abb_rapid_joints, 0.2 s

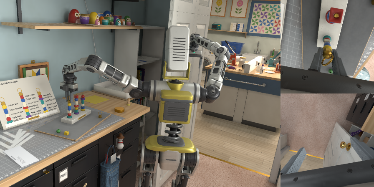R joints 144 20 -127 64 -41 102 -148, 471 -172 394, 0 0 -100, 0 100 0, 110. L joints 28 126 -62 83 128 -70 115, 179 664 158, 0 -1 -100, -41 -91 0, 22. Torso joints 423. Base. Camera -1425 215 719, 96 -1 -29, 1 -100 7
T_ROB_R: MoveAbsJ [143.8,20.2,-127.2,64.1,-40.8,102.0,-147.7], vmax, fine, tool0;
T_ROB_R: g_MoveTo 110.0;
T_ROB_L: MoveAbsJ [27.7,126.4,-61.9,82.8,127.8,-70.3,114.5], vmax, fine, tool0;
T_ROB_L: g_MoveTo 22.3;
Set_torso [423.4];
Set_base [0.0,0.0,0.0];

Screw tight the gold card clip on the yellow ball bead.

T_ROB_L: MoveAbsJ [31.2,125.3,-61.9,82.8,124.6,-72.4,98.8], vmax, fine, tool0;
T_ROB_L: g_MoveTo 17.3;
